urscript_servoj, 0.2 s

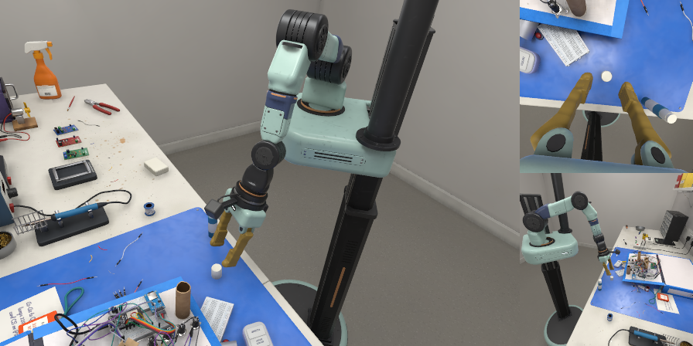R joints -72 58 105 -96 12 -52, 212 330 73, 29 24 -93, 63 -77 0, 44. Torso joints 866. Camera 99 774 581, 10 -82 -57, -98 -17 7
servoj([-1.2637, 1.0144, 1.8241, -1.6808, 0.2056, -0.9154])
rq_move(142)
set_torso([0.866])

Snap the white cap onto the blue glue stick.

servoj([-1.2554, 1.0618, 1.7828, -1.7208, 0.2043, -0.8832])
